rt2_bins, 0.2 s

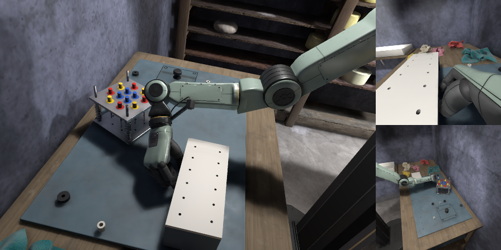R 568 243 914, -62 20 -76, 29 96 1, 4, tips 20 39 149, 22 71 150, 8 53 85, -13 48 75. Base. Camera 547 664 1493, 5 -75 -66, -98 -17 12

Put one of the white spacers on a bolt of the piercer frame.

0 137 126 139 128 128 128 255 128 128 128 128 128 128 128 128 127 128 129 127 128 128 128
